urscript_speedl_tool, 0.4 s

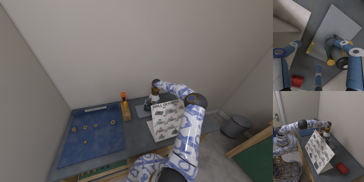R 155 641 599, 0 100 0, -25 0 97, 104, tips 0 -61 147, 51 27 147, -52 30 147. Base. Camera 754, 0 61 79, 100 0 0

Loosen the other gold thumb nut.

speedl(in_tool([0.067, 0.052, 0.000, 0.00, 0.00, 0.00]), a=5)
rq_move(66)
set_thumb([0.000, 0.000, 0.000])
set_index([0.005, 0.007, 0.000])
set_middle([0.000, 0.000, 0.000])
set_base([0.000, 0.000, 0.000])
